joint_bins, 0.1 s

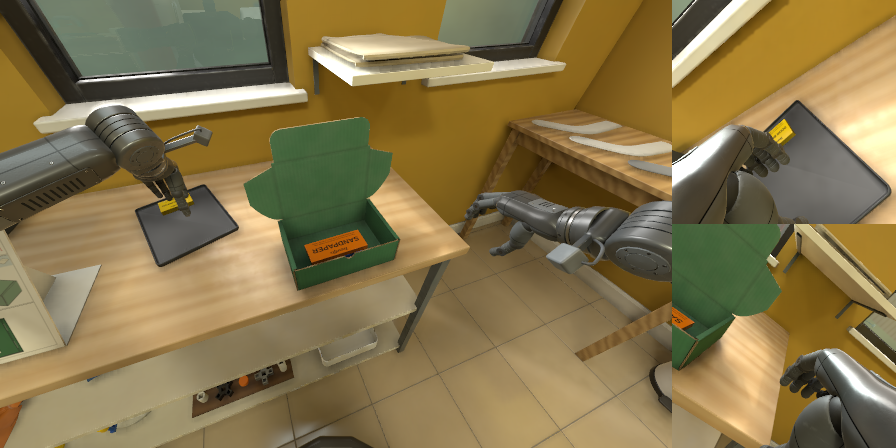R joints 46 81 -32 125 65 -43 26, 502 -293 921, 35 14 -93, 86 35 37, 66, tips 15 6 124, 21 87 125, 4 88 125, -13 88 122, -28 90 109. L joints 105 55 -90 92 59 -82 70, 606 353 913, -1 0 -100, -85 -53 1, 58, tips 15 -11 125, 21 -83 126, 4 -83 126, -12 -84 122, -27 -85 110. Torso joints 188. Base. Head 0 35. Camera 159 0 1274, 72 0 -70, 0 -100 0

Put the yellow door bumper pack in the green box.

128 128 128 128 128 128 128 177 128 128 128 128 128 128 128 128 128 128 128 128 128 128 128 125 122 129 106 129 136 116 153 128 128 128 128 128 128 128 128 128 128 128 128 128 128 128 128 128 128 128 128 128
